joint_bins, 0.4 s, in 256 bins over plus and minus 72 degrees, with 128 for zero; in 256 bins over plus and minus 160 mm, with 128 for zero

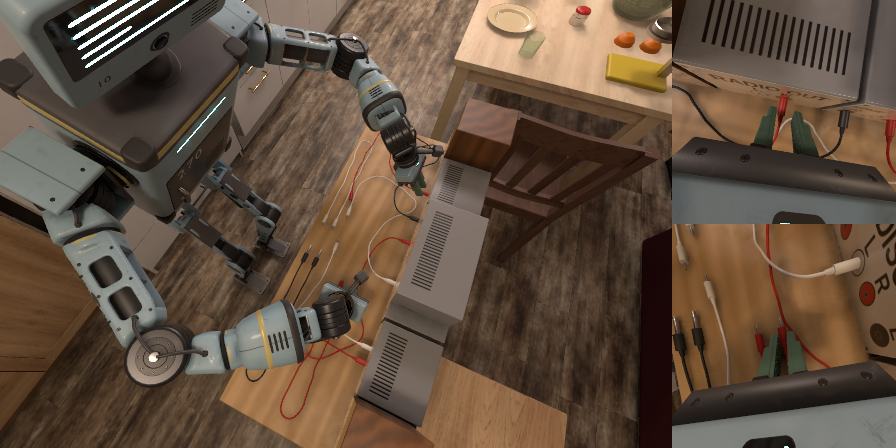R joints 98 34 -87 78 100 -58 -52, 577 -120 25, 1 50 -87, 100 -3 0, 10. L joints 92 43 -76 91 48 -67 52, 644 252 58, 51 0 -86, 0 -100 0, 22. Torso joints 399. Base. Camera 641 -306 844, -21 39 -90, 90 43 -2

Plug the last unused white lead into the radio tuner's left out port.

135 135 124 149 106 139 188 0 131 139 125 150 140 134 105 52 128 128 128 128
